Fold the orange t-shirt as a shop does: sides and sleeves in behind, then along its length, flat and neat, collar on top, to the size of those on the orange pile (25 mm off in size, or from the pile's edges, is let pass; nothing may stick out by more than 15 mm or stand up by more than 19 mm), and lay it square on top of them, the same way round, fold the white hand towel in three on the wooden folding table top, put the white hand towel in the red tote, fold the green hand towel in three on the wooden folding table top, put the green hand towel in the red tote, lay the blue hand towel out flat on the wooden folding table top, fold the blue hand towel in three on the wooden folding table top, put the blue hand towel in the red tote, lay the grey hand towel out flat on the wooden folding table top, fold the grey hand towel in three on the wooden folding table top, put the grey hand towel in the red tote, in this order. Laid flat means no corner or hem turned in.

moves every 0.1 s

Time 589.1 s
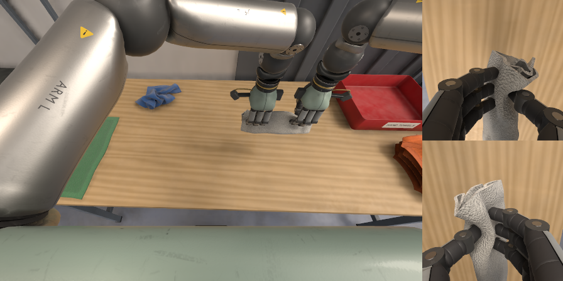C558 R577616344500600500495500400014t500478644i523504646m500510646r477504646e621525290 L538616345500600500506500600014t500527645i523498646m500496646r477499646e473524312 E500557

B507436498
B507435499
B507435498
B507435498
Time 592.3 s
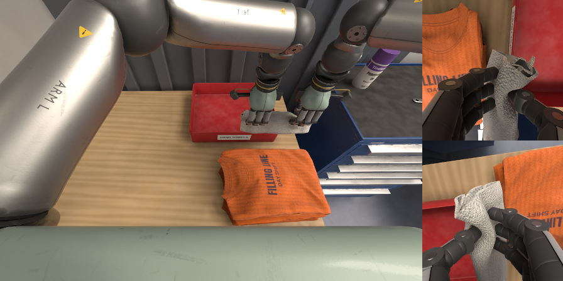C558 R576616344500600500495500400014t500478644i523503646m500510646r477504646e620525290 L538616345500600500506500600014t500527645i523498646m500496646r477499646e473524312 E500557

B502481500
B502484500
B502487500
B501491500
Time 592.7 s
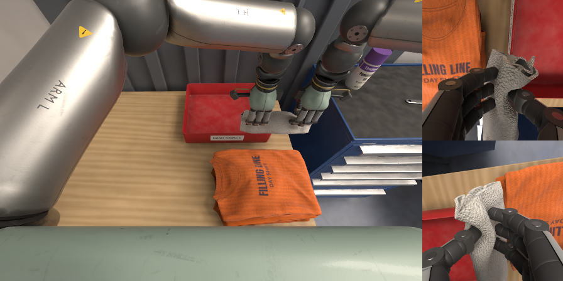C558 R576616344500600500495500400014t500478644i523503646m500510646r477504646e620525290 L538616345500600500506500600014t500527645i523498646m500496646r477499646e472524312 E500557

B500495500
hold
hold
hold
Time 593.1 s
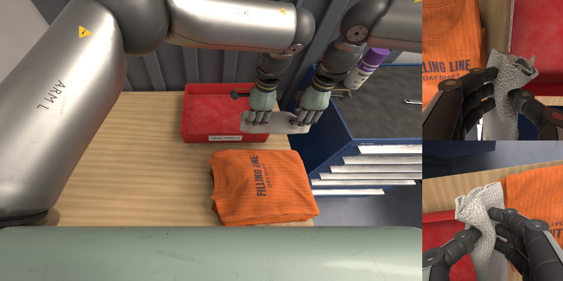C558 R576616344500600500495500400014t500478644i523503646m500510646r477504646e621524290 L538616345500600500506500600014t500527645i523498646m500496646r477499646e473524312 E500557

hold
hold
hold
hold
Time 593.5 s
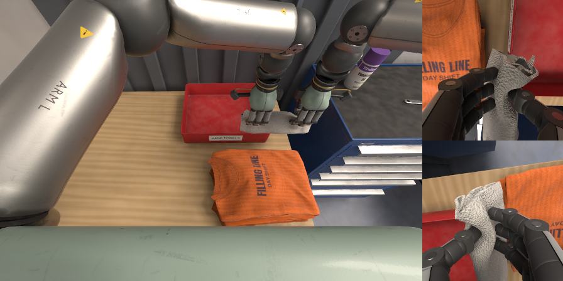C558 R577616344500600500495500400014t500478644i523503646m500510646r477504646e621525290 L538616345500600500505500600014t500527645i523498646m500496646r477499646e473524312 E500557

hold
hold
R491500503501500500500 L491500502501500500500
R482501507 L482501506502499500500
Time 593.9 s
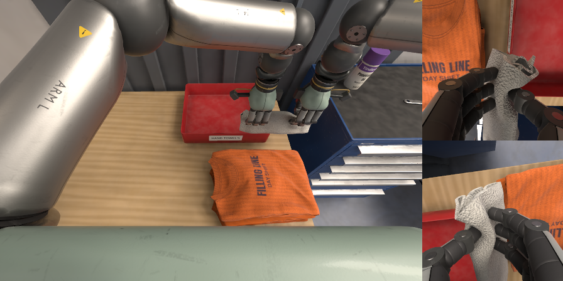C558 R575616345500600500495500400014t500478644i523503646m500510646r477504646e620525291 L537616346500600500506500600014t500527645i523498646m500496646r477499646e472524313 E500557

R476502510502499500500 L475502509502499500500
R472502511504498500500 L472503510503499499500
R470502512504499500500 L471503511504499499500
R469502512503499500500 L470502512503499500500
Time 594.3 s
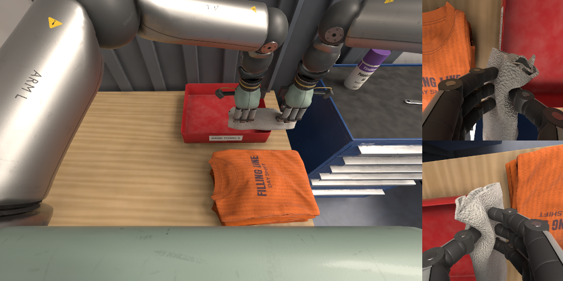C558 R566618349500600504497504400014t500478644i523503646m500510646r477504646e614525297 L527618350500600504504496600014t500527645i523498646m500496646r477499646e461523316 E500557

R469502513504499500500 L469502512503498500500
R469503513504499500500 L468503512504498500500
R469503513504499500500e475499517 L468503512504499500500
R469503513504498500500 L469503513504499500500
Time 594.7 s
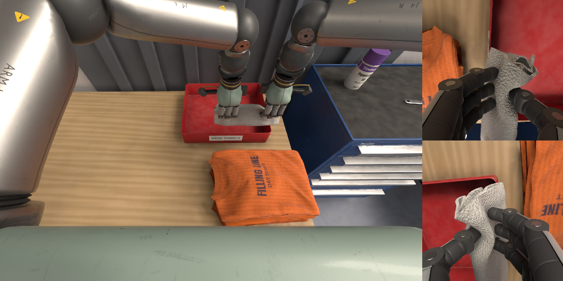C558 R553619356500600509498509400014t500478644i523503646m500509646r477504646e604525305 L514619356500600509501491600013t500527645i523499646m500496646r477499646e449523318 E500557

R470503513504498500500 L470504513504498500500
R472505514503499500500 L472506513503498500500
R477508515504499500500 L477508515504499500500
R483512516506499500500 L482512516505499500500
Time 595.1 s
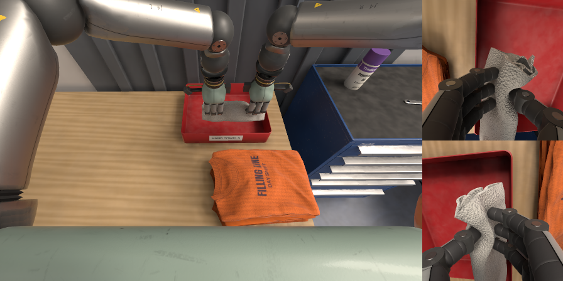C558 R541622363500599513500513401014t500478644i523503646m500509646r477504646e595526311 L502622362500599514499486599013t500527645i523499646m500496646r477499646e441524319 E500557

R489517518507500500500 L489517518507499500500
R494520520507500500500 L494520519508500500500
R497523520507500501500 L497523519508500500500e507515504
R499525518507500501500 L499524518507500500500e509517504
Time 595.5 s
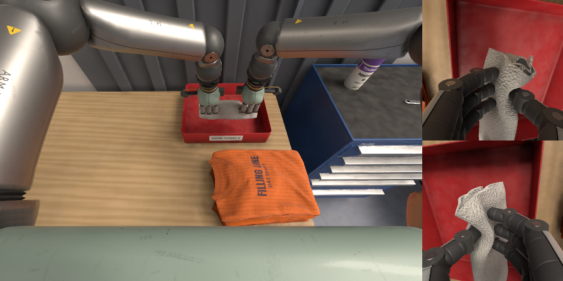C558 R537630372500597522501522403014t500478644i523503646m500509646r477503646e590532314 L498630371500597523499477597013t500527645i523499646m500496646r477499646e440529320 E500557

R500527514506500500500 L500526514505500500500e510519504
R500528511504500500500 L499529511504500500500
R499529508 L499530509
R500530507 L499530507
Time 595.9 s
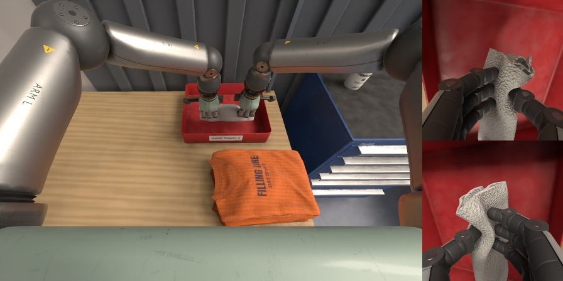C558 R537644379500596529501529404014t500478644i523503646m500509646r477503646e588540316 L498644378499596529499471596013t500527645i523499646m500496646r477499646e444538322 E500557

R500528507502500500500 L499528507
R499525508 L499525508502500500500
R499520510503500500500e488514505 L500520510503500500500e505525501
R500515510503500500500e492507503 L499515510503500500500e504523500
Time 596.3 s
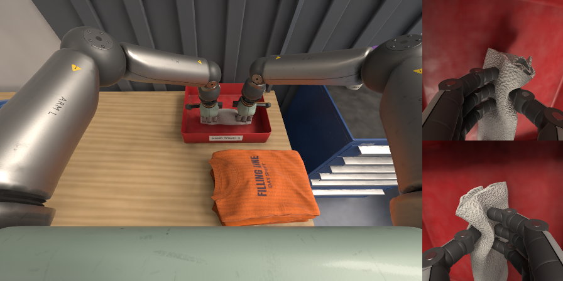C558 R537654382500595530501530405014t500478644i523503646m500509646r477503646e584547318 L498654382499595531499469595013t500527645i523499646m500496646r477499646e447547322 E500557

R499508506e493507503 L498509506
Re497504502
hold
hold
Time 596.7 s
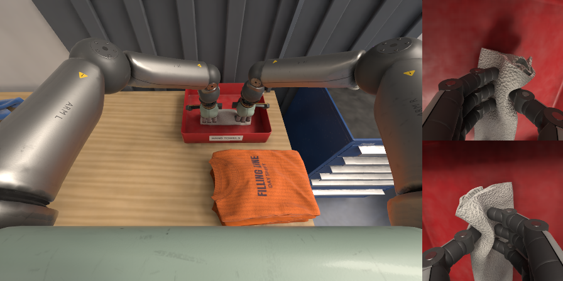C558 R537658385500595532501532405014t500478644i523502646m500509645r477503646e583548318 L498658384499595532499468595013t500527645i523499646m500496646r477500646e447550322 E500557

hold
hold
L500499499
hold
L500499499
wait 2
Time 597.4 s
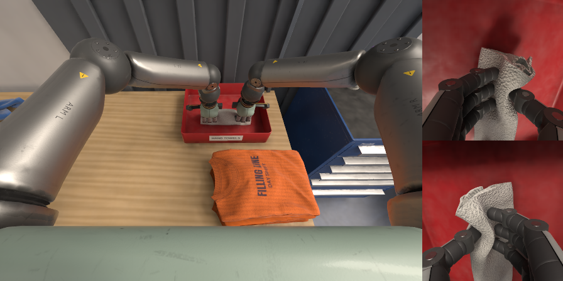C558 R537658385500595532501532405014t500478644i523502646m500509645r477503646e583549318 L498658384499595532499468595013t500527645i523499646m500496646r477500646e447551322 E500557

R500500501501500500500 L499500501501500499500
R500502504502500500500 L499501504502500499500
R500503507503500500500 L499503507503500500500
R499504509504499500500 L500504509504500500500
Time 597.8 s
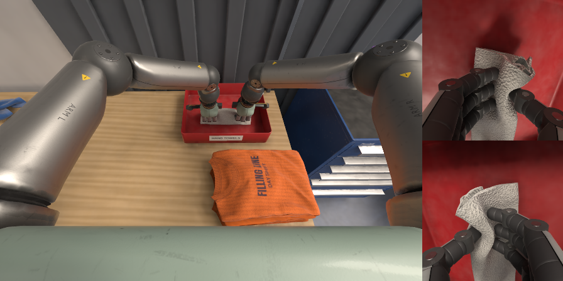C558 R537659387500594535501535406014t500478644i523502646m500509645r477503646e582550318 L498659387500594535499465594013t500527645i523499646m500497646r477500646e448552322 E500557

R500504510504499500500 L500504510504500500500e503514499
R499503511503500500500 L499503511504499500500e503516499
R499502511503500500500 L498503511503499500500e507512499
R499502510503500500500 L499502511503500500500
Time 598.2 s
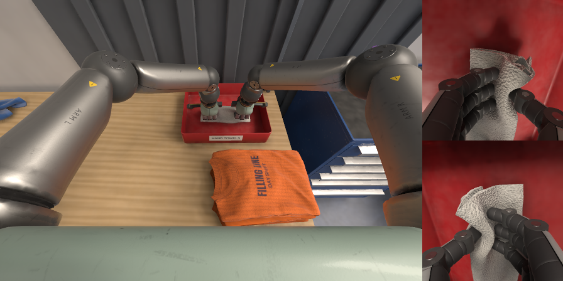C558 R537661392499592539502539408014t500478644i523502646m500509645r477503646e580552319 L498661392500592539498461592013t500527645i523499646m500497646r477500646e449556321 E500557

R500501508503500500500 L499501508
R500500506 L500500506502500500500
hold
R499499500501500500500
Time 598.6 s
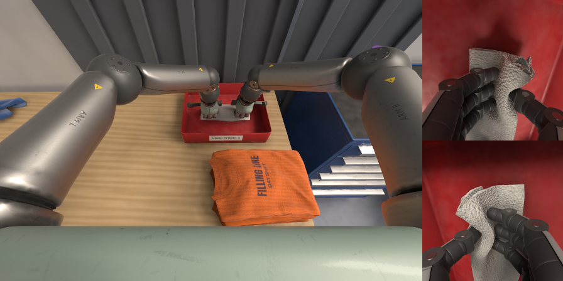C558 R537661395499591541501541409013t500478644i523502646m500509645r477503646e579553319 L498661395499591541499459591013t500527645i523499646m500497646r477500646e451557321 E500557

hold
hold
R499500498 L499500499
R499502497 L499502498
R499503497499500500500 L499503497
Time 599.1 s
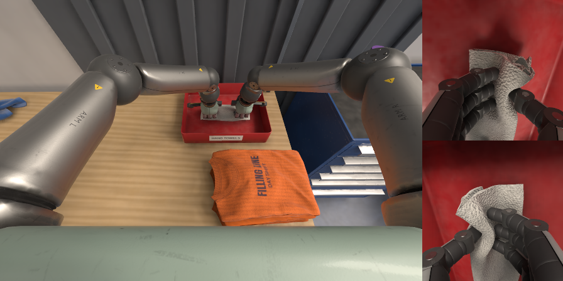C558 R537662395499591541501541409013t500478644i523502646m500509645r477503646e579554319 L498662395499591541498459591013t500527645i523499646m500497646r477500646e451558321 E500557

R500503496498501500500 L498503496499501500500
R500503495497501500500 L498503495497501500500
R500503495496500500500 L499503494496500499500
R500502495494500499500 L500503494494500499500
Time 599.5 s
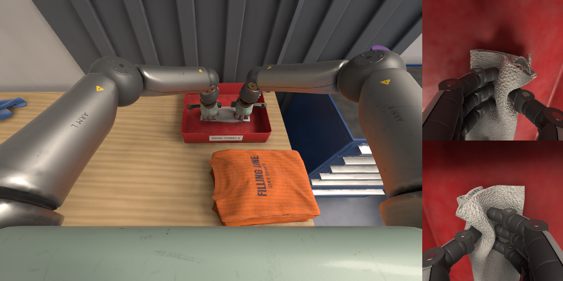C558 R537664394499593537501537407013t500478644i523502646m500509646r477503646e578555319 L498664393500593537499463593013t500527645i523499646m500497646r477500646e451559321 E500557

R500501494492500499500 L499502494493500500500
R499501494491500500500 L500501494491500500500
R499501494491500500500 L499501494491500500500
R500501494492500500500 L499501495492500500500
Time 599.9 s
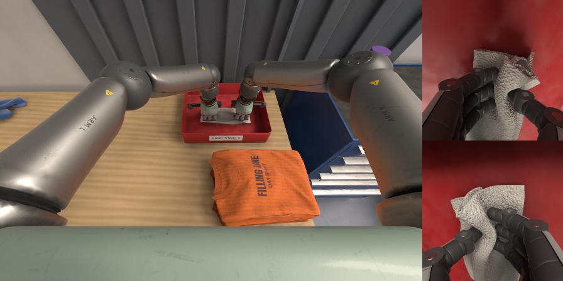C558 R537665391500597525501525403013t500479644i523502646m500509646r477503646e573556320 L498665391500597525499475597013t500526645i523499646m500496647r477499646e456561320 E500557

R500501495494500500500 L499501495494500500500
L499500496
hold
hold
